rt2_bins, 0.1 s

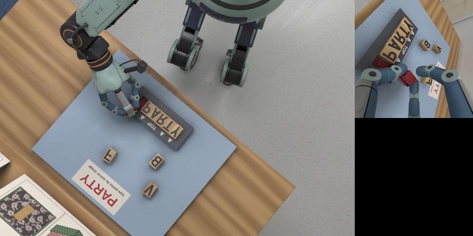R 412 -141 98, 49 56 -67, 87 -32 38, 21, tips 0 -22 146, 12 6 143, -17 11 146. Base. Camera 533 34 1386, -11 -4 -99, -33 95 0

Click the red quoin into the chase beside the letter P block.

0 123 131 128 128 128 141 246 128 128 128 128 128 128 128 128 128 128 128 128
